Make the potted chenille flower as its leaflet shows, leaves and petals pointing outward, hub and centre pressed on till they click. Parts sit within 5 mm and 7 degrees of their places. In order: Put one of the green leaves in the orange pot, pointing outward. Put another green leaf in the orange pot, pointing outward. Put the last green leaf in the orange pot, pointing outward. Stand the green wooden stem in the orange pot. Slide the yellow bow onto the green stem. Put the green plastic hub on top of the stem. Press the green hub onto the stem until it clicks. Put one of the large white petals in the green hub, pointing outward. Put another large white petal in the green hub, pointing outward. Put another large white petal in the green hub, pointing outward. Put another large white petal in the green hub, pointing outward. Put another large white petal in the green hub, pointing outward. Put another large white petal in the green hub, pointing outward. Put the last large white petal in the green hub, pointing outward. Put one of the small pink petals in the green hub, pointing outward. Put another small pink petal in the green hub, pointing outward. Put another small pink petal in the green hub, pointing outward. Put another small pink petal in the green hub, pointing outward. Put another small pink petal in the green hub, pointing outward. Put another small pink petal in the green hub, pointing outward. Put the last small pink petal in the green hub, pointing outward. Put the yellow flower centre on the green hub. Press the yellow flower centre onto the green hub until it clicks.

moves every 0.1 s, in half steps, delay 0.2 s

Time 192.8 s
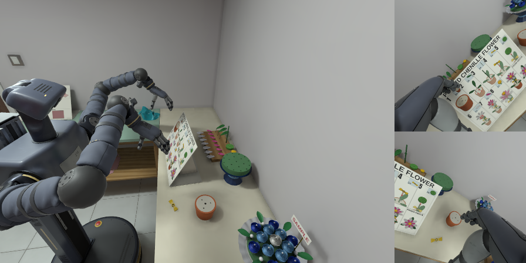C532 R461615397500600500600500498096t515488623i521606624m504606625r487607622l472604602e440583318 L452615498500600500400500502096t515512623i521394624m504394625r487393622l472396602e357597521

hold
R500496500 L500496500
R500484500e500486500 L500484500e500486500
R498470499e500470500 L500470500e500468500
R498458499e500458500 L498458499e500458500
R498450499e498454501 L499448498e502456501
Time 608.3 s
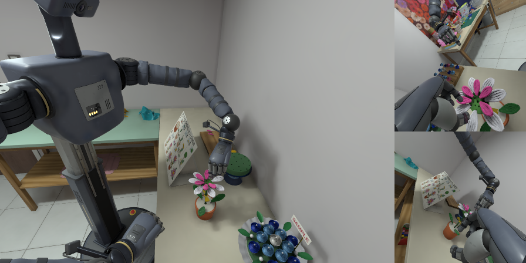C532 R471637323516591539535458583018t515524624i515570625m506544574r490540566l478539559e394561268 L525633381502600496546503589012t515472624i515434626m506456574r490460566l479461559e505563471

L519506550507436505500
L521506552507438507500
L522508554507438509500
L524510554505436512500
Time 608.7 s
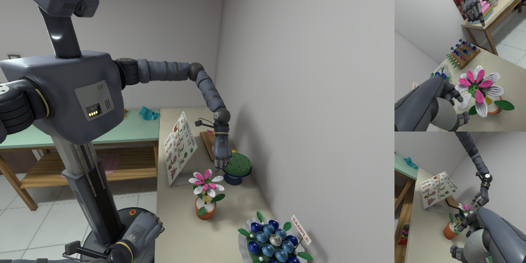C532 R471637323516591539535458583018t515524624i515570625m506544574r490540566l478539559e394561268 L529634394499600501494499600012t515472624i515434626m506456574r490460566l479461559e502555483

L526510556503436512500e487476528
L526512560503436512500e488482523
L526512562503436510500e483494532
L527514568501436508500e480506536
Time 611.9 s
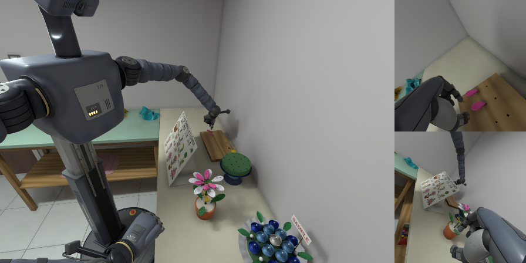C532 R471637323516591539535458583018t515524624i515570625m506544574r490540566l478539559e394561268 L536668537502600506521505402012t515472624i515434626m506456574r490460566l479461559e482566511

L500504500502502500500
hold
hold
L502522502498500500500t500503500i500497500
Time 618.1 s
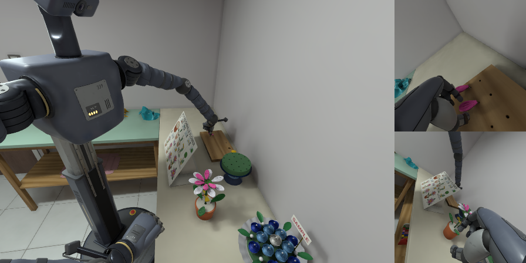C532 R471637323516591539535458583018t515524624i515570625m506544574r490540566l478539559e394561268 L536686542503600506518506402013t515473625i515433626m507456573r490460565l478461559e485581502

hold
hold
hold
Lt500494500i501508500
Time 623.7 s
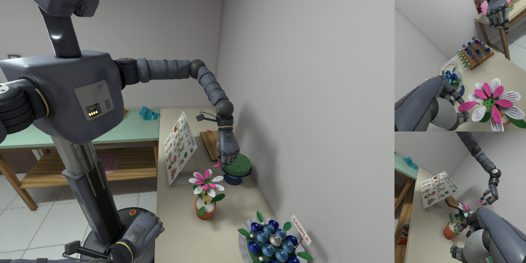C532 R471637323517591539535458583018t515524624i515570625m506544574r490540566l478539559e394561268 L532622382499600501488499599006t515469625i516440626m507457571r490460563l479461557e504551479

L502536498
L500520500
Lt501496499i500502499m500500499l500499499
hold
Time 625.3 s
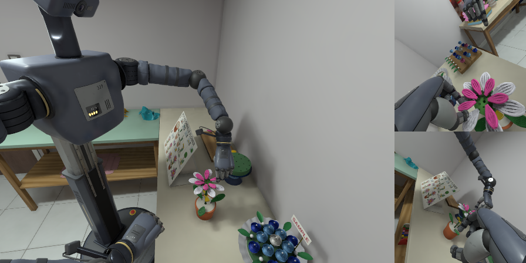C532 R471637323516591539535458583018t515524624i515570625m506544574r490540566l478539559e394561268 L530637379501600500503500600005t515469624i516440625m507457570r490460563l478460556e505562473

hold
hold
L500494500e502492498
L500488500e502486500
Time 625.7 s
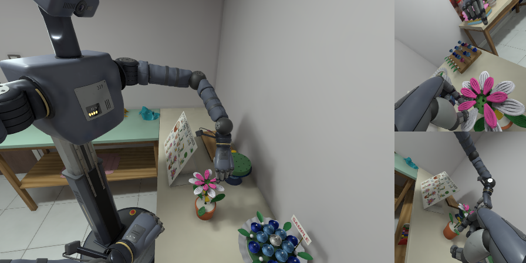C532 R471637323516591539535458583018t515524624i515570625m506544574r490540566l478539559e394561268 L530638379502600500503500600005t515469624i516440625m507457570r490460563l478460556e505563472

L500484500
L500484502
L504478500
L506472499
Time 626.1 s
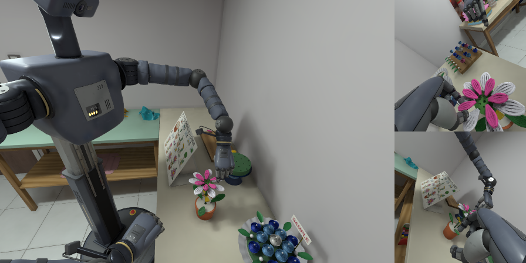C532 R471637323516591539535458583018t515524624i515570625m506544574r490540566l478539559e394561268 L530636379502600500504500600005t515469624i516440625m507457570r490460563l478460556e505561472

L510468499
L510470499
L508480499
hold
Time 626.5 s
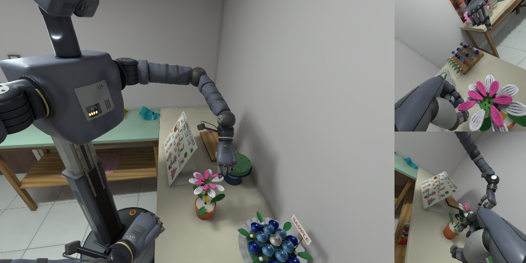C532 R471637323516591539535458583018t515524624i515570625m506544574r490540566l478539559e394561268 L531630379502600500504500600005t515469624i516440625m507457570r490460563l478460556e505559473

hold
hold
L492516501
L484530502502502500500
L484532502
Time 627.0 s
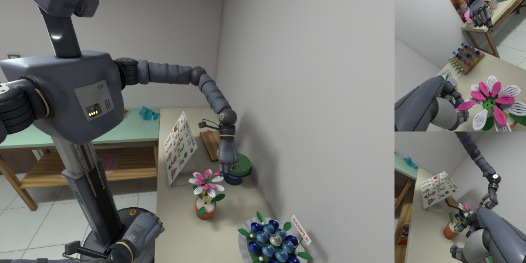C532 R471637323516591539535458583018t515524624i515570625m506544574r490540566l478539559e394561268 L532628379502600500504500600005t515469624i516440625m507457570r490460563l478460556e505558473

L492524501
L496520500
L500514500
L500512500e501502494
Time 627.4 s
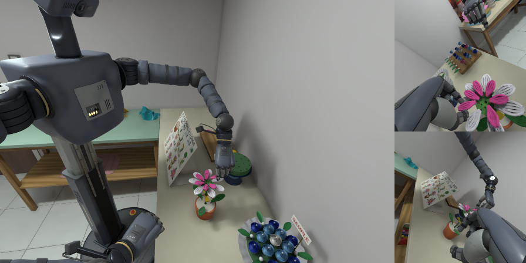C532 R471637323516591539535458583018t515524624i515570625m506544574r490540566l478539559e394561268 L529634379502600501504499600005t515469624i516440625m507457570r490460563l478460556e505561473

L500510500e502498496
L500510500
L500510500
hold
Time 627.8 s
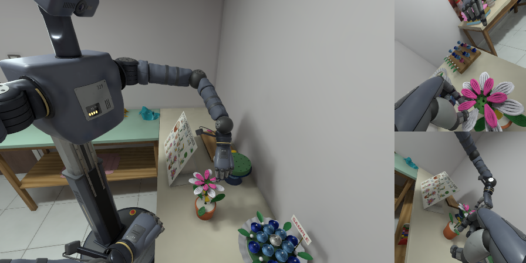C532 R471637323516591539535458583018t515524624i515570625m506544574r490540566l478539559e394561268 L529637379502600501504499600005t515469624i516440625m507457570r490460563l478460556e505562472

L500502502
hold
hold
L498504500
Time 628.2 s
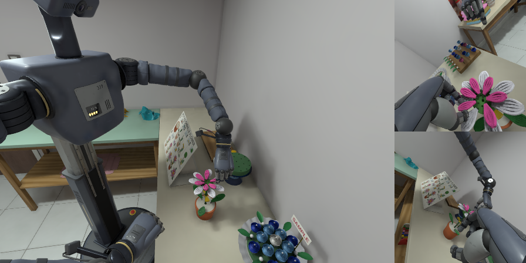C532 R471637323516591539535458583018t515524624i515570625m506544574r490540566l478539559e394561268 L529638379502600501504499600005t515469624i516440625m507457570r490460563l478460556e505562472

L498508500
L500506500
hold
L500500500500502500500
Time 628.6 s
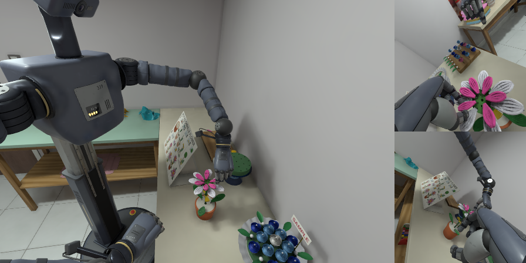C532 R471637323516591539535458583018t515524624i515570625m506544574r490540566l478539559e394561268 L529639379502600501504499600005t515469624i516440625m507457570r490460563l478460556e505563472

hold
hold
Lt500498500
Lt500499500i500501500
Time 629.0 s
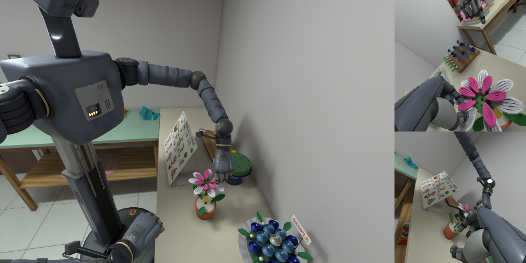C532 R471637323516591539535458583018t515524624i515570625m506544574r490540566l478539559e394561268 L529640379502600501505499600005t515469624i516440625m507457570r490460563l478460556e505563471

Lt500501500i500499500
Lt500502500i500498500
Lt500503500i499496500
Lt500503500
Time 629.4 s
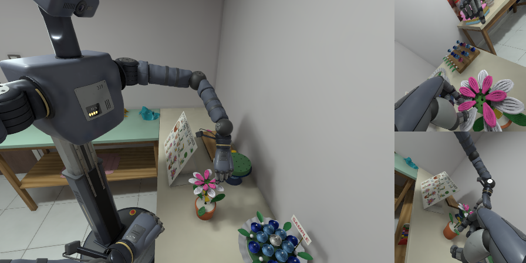C532 R471637323516591539535458583018t515524624i515570625m506544574r490540566l478539559e394561268 L529640379502600501505499600007t515470625i515439626m507457570r490460563l478460556e505563471

Li499496500
Lt500501500i500498500m500500502r500500502l500500501
Ll500501502
Lr500500502l501501503
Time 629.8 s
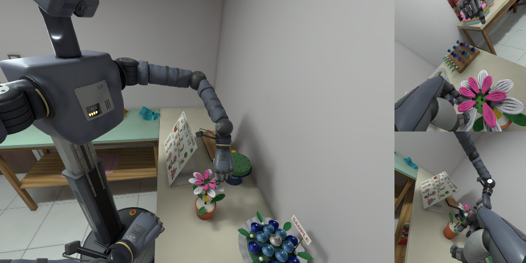C532 R471637323516591539535458583018t515524624i515570625m506544574r490540566l478539559e394561268 L529640379502600501505499600011t515473625i515435626m507457570r490460563l478460556e505563471

L500498500m499500502r500500502l501500501
L500486500m499500502l501500501
L500472500500498500500
L500466504500496500500
L505468512502490500500
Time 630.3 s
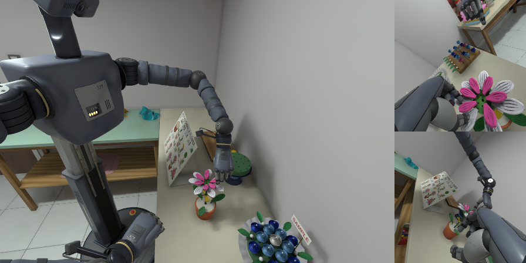C532 R471637323516591539535458583018t515524624i515570625m506544574r490540566l478539559e394561268 L529638379502600501505499600012t515473625i515434626m506457573r490460566l479461559e505563472

L515468531502474498500
L523470552502456498500e489452547
L526474562502446500500
L525482566504440502500
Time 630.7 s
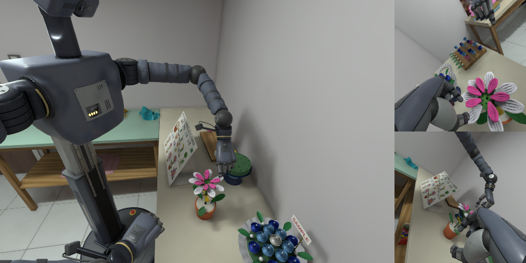C532 R471637323516591539535458583018t515524624i515570625m506544574r490540566l478539559e394561268 L532631384502600502490498600012t515473625i515434626m506457574r490460566l479461559e505557476

L523492564502436504500
L522496560501436506500
L518506560499438508500
L514512561497438508500
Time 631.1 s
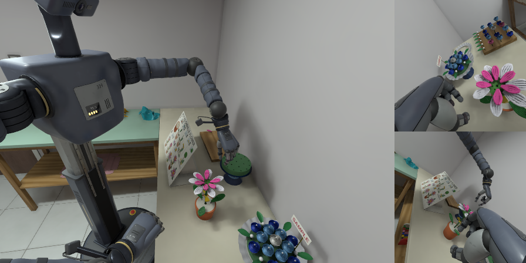C532 R471637323516591539535458583018t515524624i515570625m506544574r490540566l478539559e394561268 L537627398499600504448496585012t515473625i515434626m506457574r490460566l479461559e501550486

L513518563495436507500
L511520567494438505500e479512534
L508524576498440502500e477512535
L509526584502440502500e477514533
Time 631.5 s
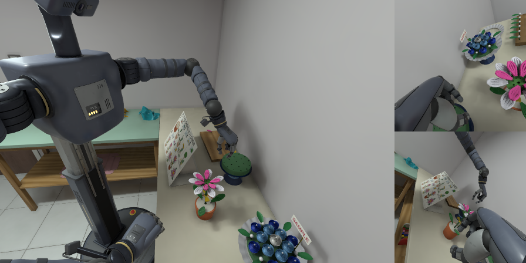C532 R471637323516591539535458583018t515524624i515570625m506544574r490540566l478539559e394561268 L540630412493600499415494552012t515473625i515434626m506457574r490460566l479461559e497553495

L507528592504444500500e477510531
L508530596506448497500
L506530598510452499500
L506530598514456501500
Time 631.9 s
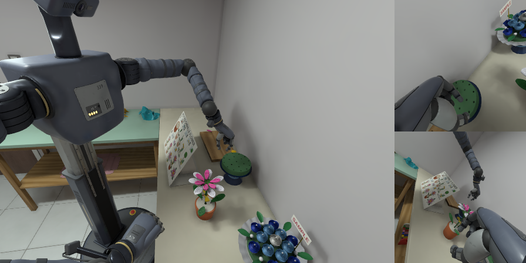C532 R471637323516591539535458583018t515524624i515570625m506544574r490540566l478539559e394561268 L542635428493600497402494516012t515473625i515434626m506457574r490460566l479461559e491555503

L506530598516460500500
L506530598516462500500
L506530600516464502500e491502509
L506530600516466502500e495498507
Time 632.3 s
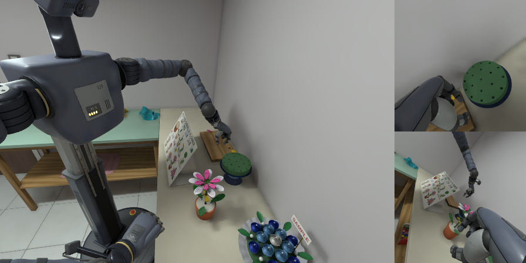C532 R471637323516591539535458583018t515524624i515570625m506544574r490540566l478539559e394561268 L543642450494600504402494482012t515473625i515434626m506457574r490460566l479461559e487557508

L504530600516464502500
L504528600514464503500
L504528602512462503500
L503528602512460501500
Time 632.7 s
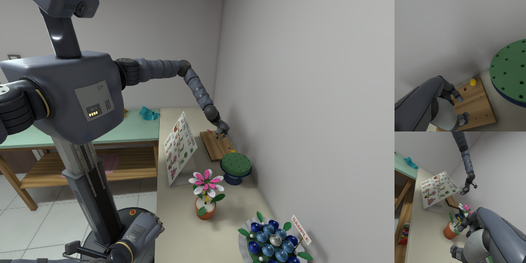C532 R471637323516591539535458583018t515524624i515570625m506544574r490540566l478539559e394561268 L544649472490599513411497456012t515473625i515434626m506457574r490460566l479461559e485558510

L500528600510458499500
L498528601508458497500
L498528601506456495500e500508498
L498526601505454491500e502508496
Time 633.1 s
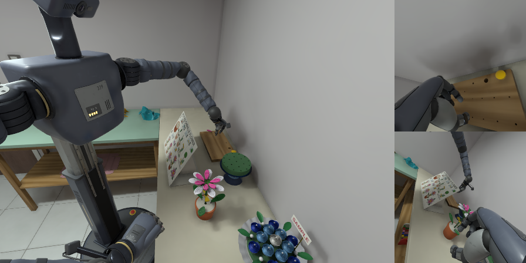C532 R471637323516591539535458583018t515524624i515570625m506544574r490540566l478539559e394561268 L544655497483597517431501428012t515473625i515434626m506457574r490460566l479461559e484560511

L496526597505452489500e503514494
L492526595507450487500e503518492
L490524596506450483500e505524491
L488524594506448481500e503524490
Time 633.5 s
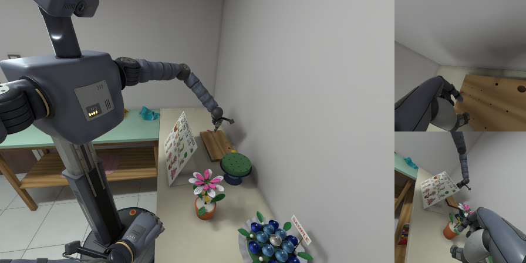C532 R471637323516591539535458583018t515524624i515570625m506544574r490540566l478539559e394561268 L544662519484598514461507408012t515473625i515434626m506457574r490460566l479461559e484563510

L483522592506448481500e505528487
L479518593504450481500
L465514590494458481500
L454510585486468479500
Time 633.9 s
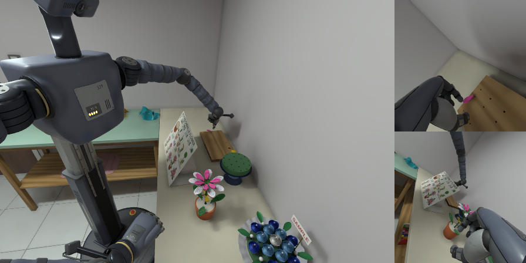C532 R471637323516591539535458583018t515524624i515570625m506544574r490540566l478539559e394561268 L541667540492599514501514401012t515473625i515434626m506457574r490460566l479461559e484568508

L462518558486484483500
L476528523487498491500
L490520503
L498506498
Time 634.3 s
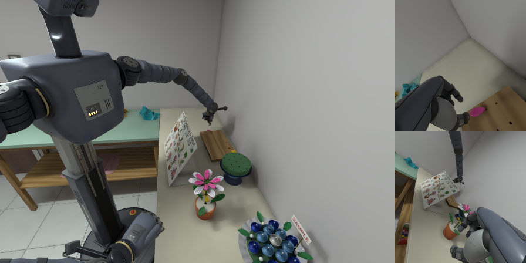C532 R471637323517591539535458584018t515524624i515570625m506544574r490540566l478539559e394561268 L533671554503600504521503402012t515473625i515434626m506457574r490460566l479461559e479570513

hold
hold
L500522502500504500500t500502500i500497500
L502544504500506500500
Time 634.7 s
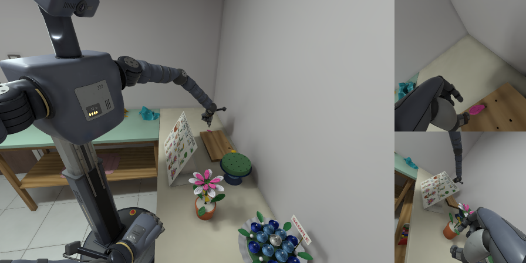C532 R472637323516591539535458583018t515524624i515570625m506544574r490540566l478539559e394561268 L533673554503600502520501402012t515473625i515434626m506457574r490460566l479461559e478571513

L502550502
L504546500500502500500
L502536500
L500524500
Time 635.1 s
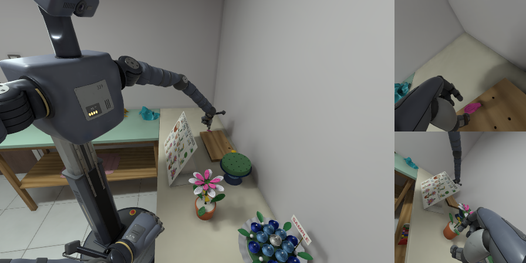C532 R471637323516591539535458583018t515524624i515570625m506544574r490540566l478539559e394561268 L533680555503600502518501402015t515475625i515432626m506457574r490460566l479461559e480577509

L500512502
hold
L500500500
hold
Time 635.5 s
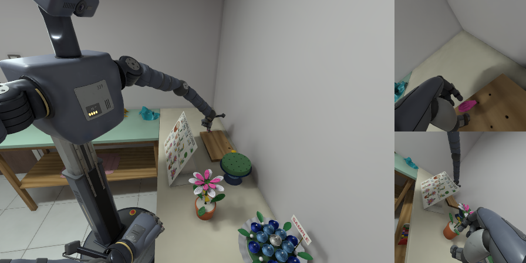C532 R471637323516591539535458583018t515524624i515570625m506544574r490540566l478539559e394561268 L533686555503600502517501401016t515475625i515431626m506457574r490460566l479461559e481585504

Lt500494500i500505500
Li500506500
Lt500494500i500506500
Lt500494500i500506500
Lt500499499i500502499
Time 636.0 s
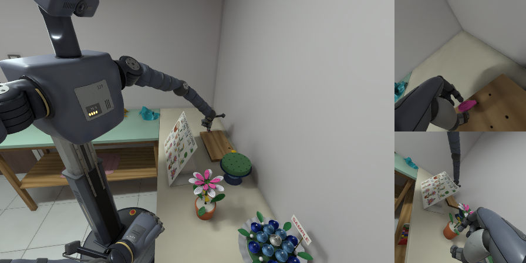C532 R471637323516591539535458583018t515524624i515570625m506544574r490540566l478539559e394561268 L533686555503600502517501401009t515470625i515436626m506457574r490460566l479461559e481585504

Lt500497499i500504499m500500499r500500499l500500499
Lm500500498r500500498
Lt501495499i501505499r500500497l500500498
Lm500500498
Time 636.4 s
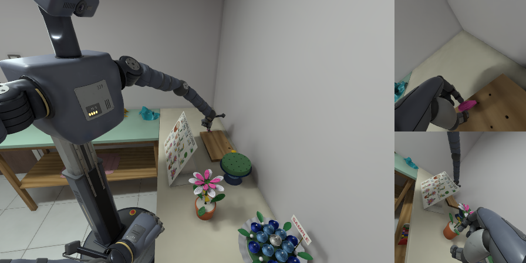C532 R471637323516591539535458583018t515524624i515570625m506544574r490540566l478539559e394561268 L533686555503600502517501401007t515469625i515437626m506457574r490460566l479461559e481585504

hold
hold
L500492500
L500482500
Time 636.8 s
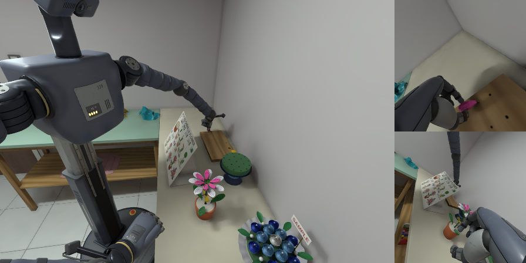C532 R471637323516591539535458583018t515524624i515570625m506544574r490540566l478539559e394561268 L533686555503600502517501401006t515468624i516438626m506456571r490460563l479461557e481585504

L498478500
L498478496500500502500
L497472486505498510500e511472505
L495466472512498517500
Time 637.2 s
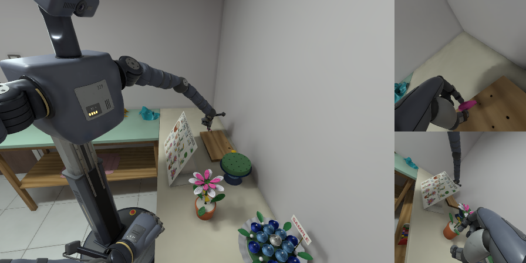C532 R471637323516591539535458583018t515524624i515570625m506544574r490540566l478539559e394561268 L533682555503600502517501401006t515468624i516438626m506456571r490460563l479461557e481581507

L495454448516500522500
L497442430519502524500
L501438415518508518500
L503440409513512513500
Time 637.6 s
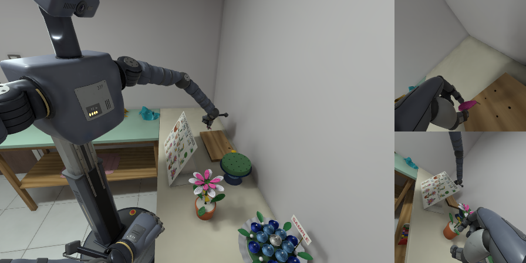C532 R472637323516591539535458583018t515524624i515570625m506544574r490540566l478539559e394561268 L532674547490599511516513402005t515468624i516439626m506456571r490460563l479461557e483574507

L506444407509514507500
L510450404506516503500
L514454402504518498500e513478493
L516456400501518494500e513476491
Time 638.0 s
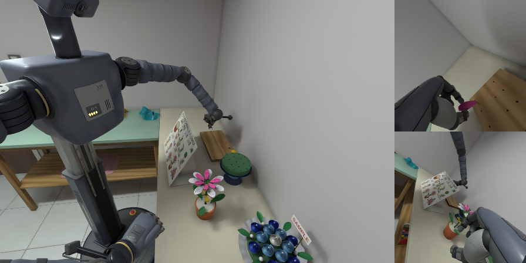C532 R471637323516591539535458583018t515524624i515570625m506544574r490540566l478539559e394561268 L532662530484596521508523403005t515468624i516439626m506456571r490460563l479461557e485566508

L516456400497520492500
L514456402495522492500
L512456404495524494500
L510456402493526495500
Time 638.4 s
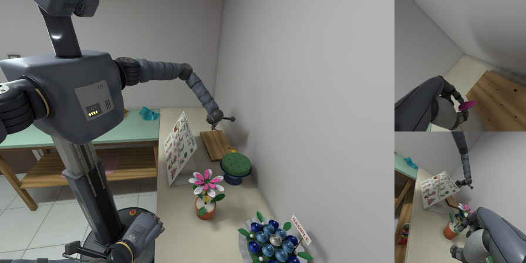C532 R472637323516591539535458583018t515524624i515570625m506544574r490540566l478539559e394561268 L536651506492597524493524403005t516468624i516439626m506456571r490460563l479461557e487562507

L506456403492528497500
L502456403492530499500e511484489
L498456406490534501500e511480489
Re496506500 L494454406488538503500e509478493
